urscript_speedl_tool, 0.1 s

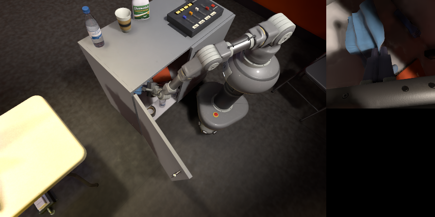R -87 964 619, -60 55 58, 6 -69 72, 3. Camera 1536, 5 90 42, 100 -5 0

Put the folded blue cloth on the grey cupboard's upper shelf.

speedl(in_tool([-0.010, 0.015, 0.106, -0.04, 0.02, -0.17]), a=5)
rq_move(239)
